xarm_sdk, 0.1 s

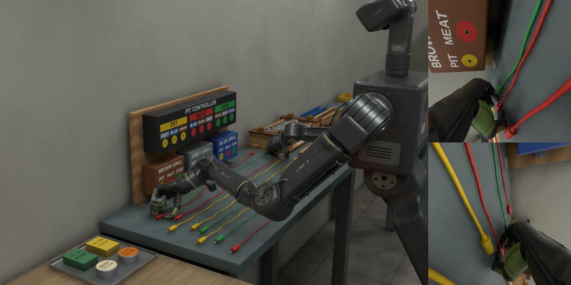R 554 -441 2, 0 -71 -71, 100 0 0, 8, tips 17 31 106, 18 64 107, 6 43 74, -10 40 66, -21 39 60. L 609 327 2, -3 70 -71, -100 -5 -1, 9, tips 17 -30 106, 18 -64 108, 7 -44 75, -10 -40 66, -21 -39 60. Base. Camera -276 1438 653, 50 -82 -28, -85 -52 0
right.set_servo_cartesian([553.6, -441.2, 1.6, 179.9, 45.0, 90.0])
right.set_gripper_position(70)
right.move_thumb(17.0, 30.6, 106.3)
right.move_index(17.9, 63.6, 107.4)
right.move_middle(6.0, 43.4, 74.5)
right.move_ring(-10.1, 40.3, 66.0)
right.move_little(-21.4, 39.1, 59.9)
left.set_servo_cartesian([608.5, 326.7, 1.6, -179.2, 44.8, -86.4])
left.set_gripper_position(76)
left.move_thumb(17.2, -30.1, 106.1)
left.move_index(17.6, -63.7, 107.8)
left.move_middle(6.5, -43.6, 74.5)
left.move_ring(-10.0, -40.0, 66.4)
left.move_little(-21.3, -39.3, 59.7)
base.move(0.0, 0.0, 0.0)

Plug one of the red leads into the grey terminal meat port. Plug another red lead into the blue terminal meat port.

right.set_servo_cartesian([553.6, -441.7, 0.1, 180.2, 45.0, 90.2])
right.set_gripper_position(8)
right.move_thumb(18.0, 35.7, 107.1)
right.move_index(17.8, 59.6, 108.4)
right.move_middle(5.9, 43.4, 74.8)
right.move_ring(-10.2, 40.4, 65.8)
right.move_little(-21.1, 39.5, 59.7)
left.set_servo_cartesian([609.8, 326.8, 0.6, -178.9, 45.1, -92.1])
left.set_gripper_position(7)
left.move_thumb(17.8, -35.4, 106.2)
left.move_index(18.6, -58.7, 107.7)
left.move_middle(6.0, -43.6, 74.4)
left.move_ring(-10.1, -40.5, 66.4)
left.move_little(-20.6, -38.8, 59.8)
base.move(0.0, 0.1, 0.0)
